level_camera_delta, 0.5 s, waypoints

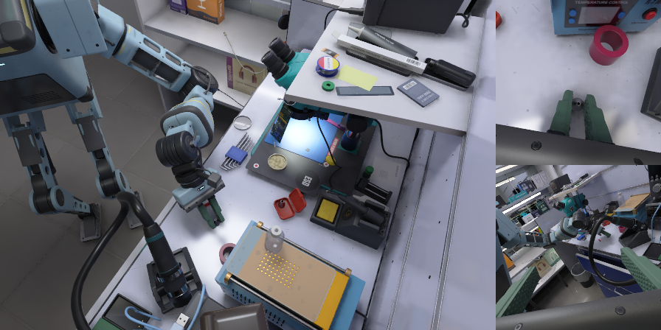R -588 476 226, 88 19 43, 39 20 -90, 110. L -71 746 346, 38 81 -45, -76 0 -65, 17. Camera 766, 1 82 57, 100 -1 0

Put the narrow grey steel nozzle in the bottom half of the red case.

R500500500 L542460519499490499495
